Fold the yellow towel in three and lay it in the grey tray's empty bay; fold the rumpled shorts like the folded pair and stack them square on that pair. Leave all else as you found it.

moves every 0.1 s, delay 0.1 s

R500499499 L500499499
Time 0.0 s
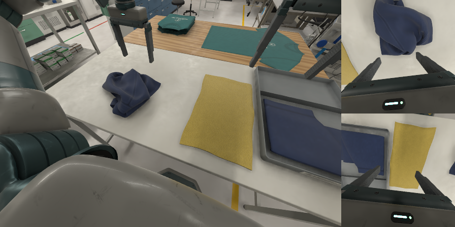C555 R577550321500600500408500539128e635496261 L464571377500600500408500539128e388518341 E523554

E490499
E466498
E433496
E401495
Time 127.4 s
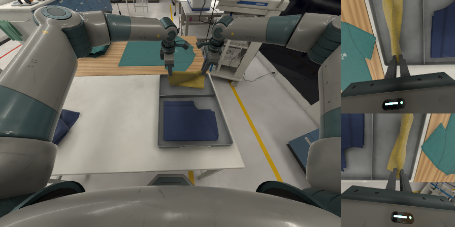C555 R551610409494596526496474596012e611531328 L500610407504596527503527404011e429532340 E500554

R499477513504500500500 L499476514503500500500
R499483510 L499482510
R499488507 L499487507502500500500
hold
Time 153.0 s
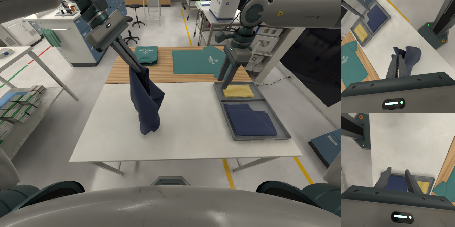C555 R562593357500600500500500600051e631517309 L470568354549587499458522412005e368523308 E500554

L507461513488482489500
L507461513488483488500
L507460512488483488500e503493500
L507462512488483489500
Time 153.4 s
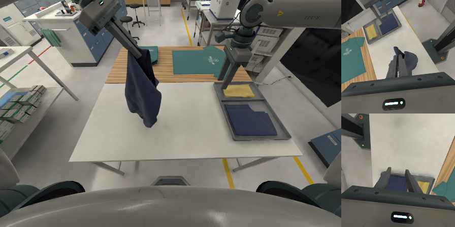C555 R562593357500600500500500600051e631517309 L472556358559581498477514404005e368522308 E500554

L506465510489485490500
L506470508491487492500
L505477505493491493500
L503484503495493495500
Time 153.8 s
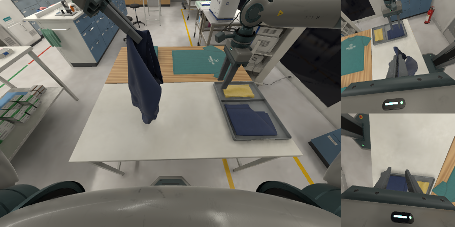C555 R562592357500600500500500600051e631517309 L474545362568573499495504400005e368520307 E500554

L502490501
hold
L500497499
hold
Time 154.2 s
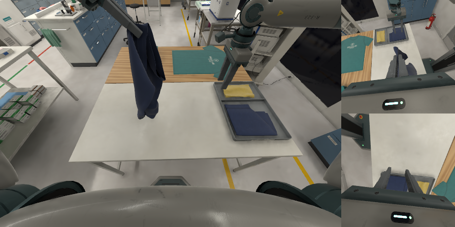C555 R562592357500600500500500600051e631517309 L475542363571571500499500400005e368519307 E500554

hold
hold
hold
hold
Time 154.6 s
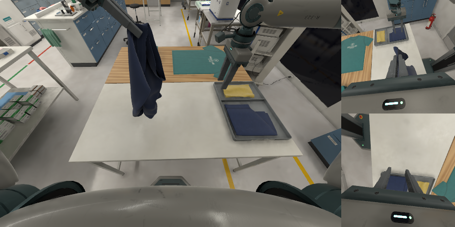C555 R562592357500600500500500600051e631517309 L475542363571571500499500400005e368519307 E500554

hold
hold
hold
hold
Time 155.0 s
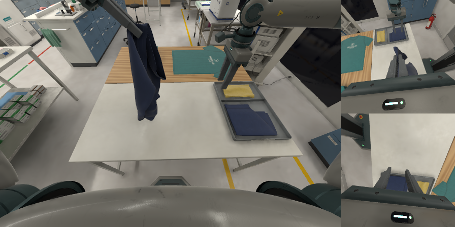C555 R562592357500600500500500600051e631517309 L475542363571571500499500400005e368519307 E500554

hold
hold
hold
hold
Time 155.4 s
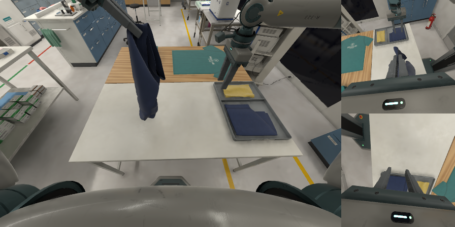C555 R562592357500600500500500600051e631517309 L475542363571571500499500400005e368519307 E500554

hold
hold
hold
hold
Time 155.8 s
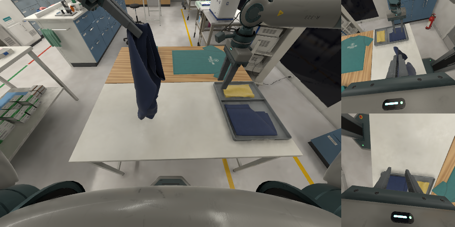C555 R562592357500600500500500600051e631517309 L475542363571571500499500400005e368519307 E500554

hold
hold
hold
hold
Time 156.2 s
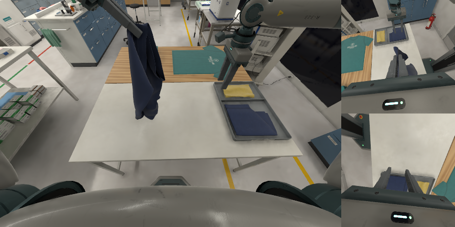C555 R562592357500600500500500600051e631517309 L475542363571571500499500400005e368519307 E500554

hold
hold
hold
hold
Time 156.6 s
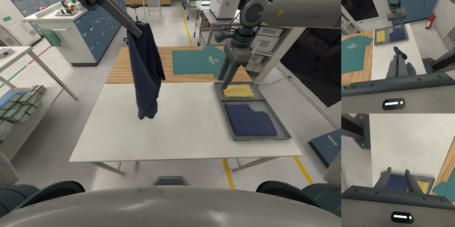C555 R562592357500600500500500600051e631517309 L475542363571571500499500400005e368519307 E500554

hold
hold
hold
hold
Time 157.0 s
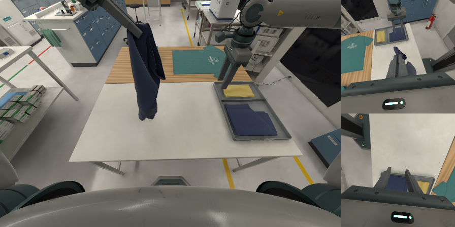C555 R562592357500600500500500600051e631517309 L475542363571571500499500400005e368519307 E500554

hold
hold
hold
hold
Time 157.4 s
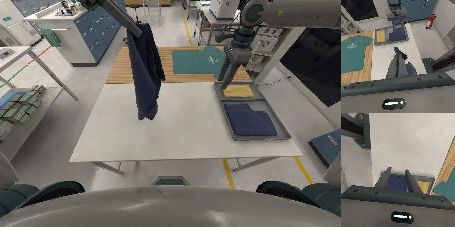C555 R562592357500600500500500600051e631517309 L475542363571571500499500400005e368519307 E500554

hold
hold
hold
hold
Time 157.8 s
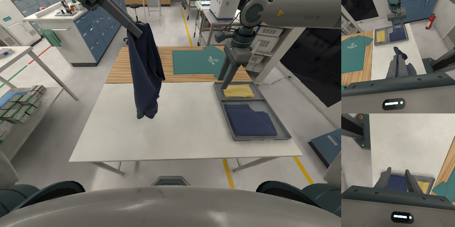C555 R562592357500600500500500600051e631517309 L475542363571571500499500400005e368519307 E500554

hold
hold
hold
hold
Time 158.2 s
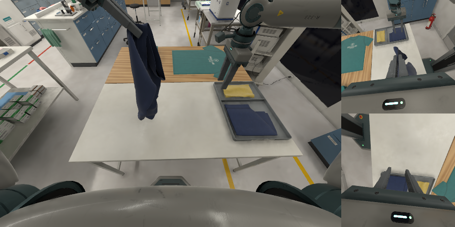C555 R562592357500600500500500600051e631517309 L475542363571571500499500400005e368519307 E500554

hold
hold
hold
hold
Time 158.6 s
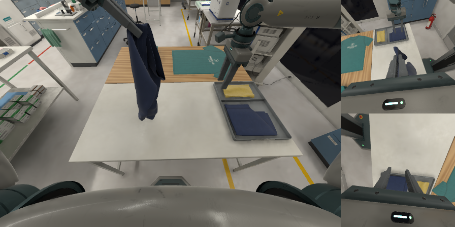C555 R562592357500600500500500600051e631517309 L475542363571571500499500400005e368519307 E500554

hold
hold
hold
hold
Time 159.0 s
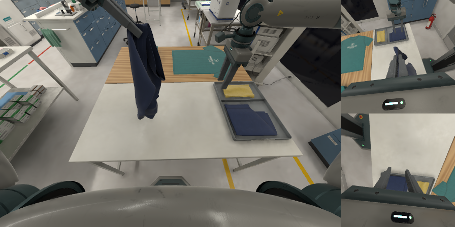C555 R562592357500600500500500600051e631517309 L475542363571571500499500400005e368519307 E500554

hold
hold
hold
hold
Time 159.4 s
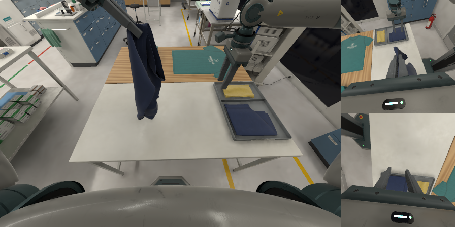C555 R562592357500600500500500600051e631517309 L475542363571571500499500400005e368519307 E500554

hold
hold
hold
hold
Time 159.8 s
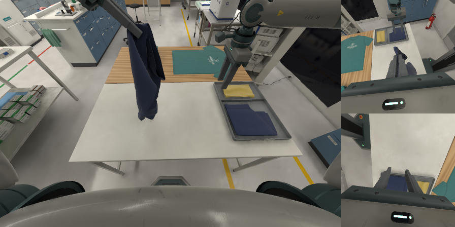C555 R562592357500600500500500600051e631517309 L475542363571571500499500400005e368519307 E500554

hold
hold
hold
hold
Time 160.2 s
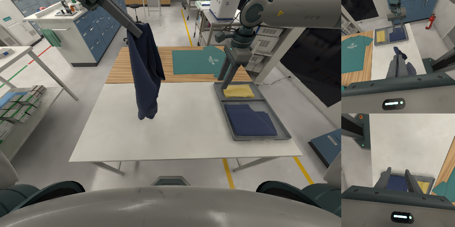C555 R562592357500600500500500600051e631517309 L475542363571571500499500400005e368519307 E500554

hold
hold
hold
hold
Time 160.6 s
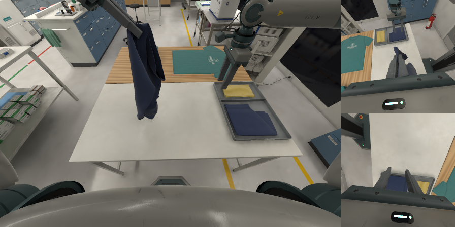C555 R562592357500600500500500600051e631517309 L475542363571571500499500400005e368519307 E500554

hold
R498499499500500502500 L500499499500499500500
R496499499501500504500 L500499499500498500500
R493499500501501507500 L500499498500496500500
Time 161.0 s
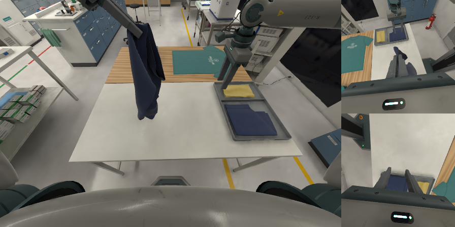C555 R561592358499600500500500600051e632517309 L475542363571571500500500400005e368519307 E500554

R490498500501501510500 L501498498500495500500
R486497501502502513500 L501498498500493500500
R483497502502502516503 L501498498500491500500
R481497502503503518500 L501498499500490500500
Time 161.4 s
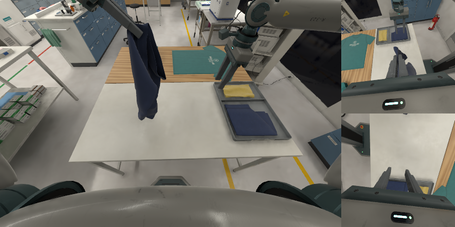C555 R557592358487599501502499600053e634519307 L475542363571571504506500400005e367519306 E500554

R480497502503503520500 L500498498500490500500
R479496502503502520500 L500499499500491500500
R479496502502502520500 L500498498500490500500e497493493
R479495502502502519500 L500499499500490500500
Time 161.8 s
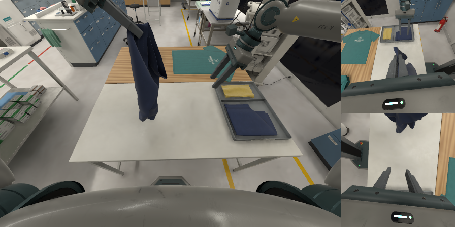C555 R551591359466594505505497600054e640526303 L475542363570571512517500401005e365517303 E500554

R479495502503502519503 L500498499500490500500
R480495502503502520500 L500498498500490500500
R480494502503502520500e512520490 L500498498500490500500
R481494502502503520500 L500499498500490500500
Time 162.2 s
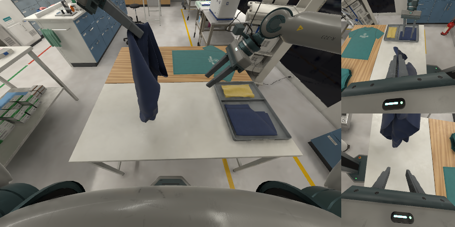C555 R544590360446584508508496600057e645533300 L475542363568571520529500404005e364515300 E500554

R481494502502503519500 L500498499500491500500
R481494502503503519500 L500499499500491500500
R481494502503502519503 L500499499500490500500e501489494
R481493502503502520500 L500499498500490500500
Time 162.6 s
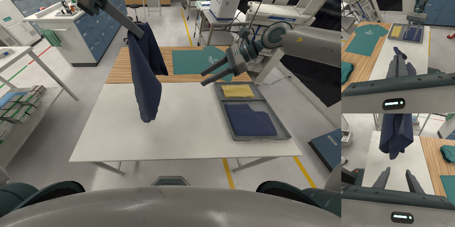C555 R536588362427567513513495599060e649542296 L476542363565571528540500408005e363512297 E500554

R481493502503502520500 L499498498500490500500
R482492502503502520500 L499498498501490500500
R482493502502503520500 L499498499501490500500
R482493502502503520500 L499499498500490500500
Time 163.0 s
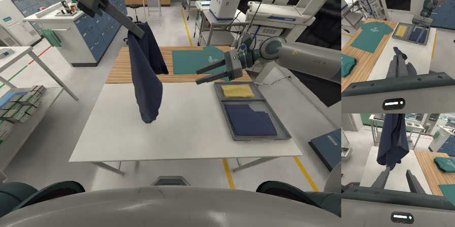C555 R531586363415551516516495599060e651548295 L475542363562571535549500413005e363509295 E500554

R483493503502503519503 L499499498500490500500
R483492503503502519500 L499499498500490500500
R483492502503502519500 L499499498500490500500
R483492502503502520500 L499499498500490501500
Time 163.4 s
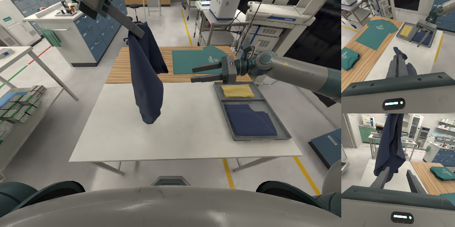C555 R524584364406527520520497598063e651562294 L475543363557571543560500420005e364505293 E500554

R484492502503503519500 L499498498500491501500
R486493502502502517500 L499498498500492500500e506489498
R489494501502502515503 L499499499500493500500
R492495500501502511500 L499499498500494500500
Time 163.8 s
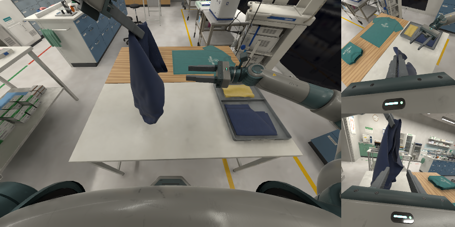C555 R519582365403509522522499597063e649574293 L475543363552571547567500426005e365502292 E500554

R495496500501502508500
R497497499 L500499498500497500500
hold
hold
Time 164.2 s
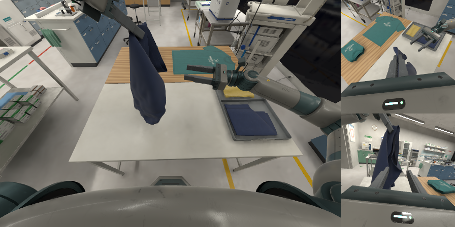C555 R518581366403500524524500597066e647583292 L475543363550571550570500429005e365500291 E500554

hold
hold
hold
hold
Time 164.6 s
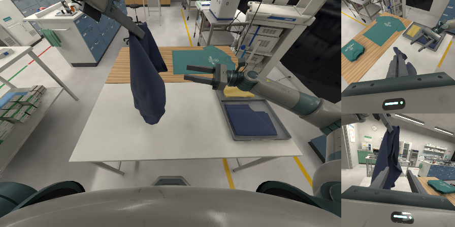C555 R518581366403500524524500597066e646583292 L475543363550571550571500429005e366500291 E500554

hold
hold
hold
hold
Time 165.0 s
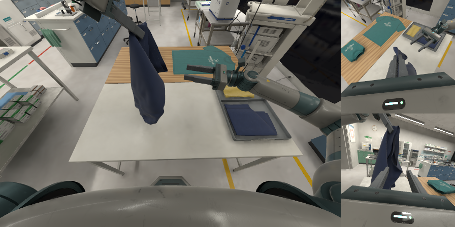C555 R518581365403500524524500597066e646583292 L475543363550571550570500429005e366500291 E500554

hold
hold
hold
hold
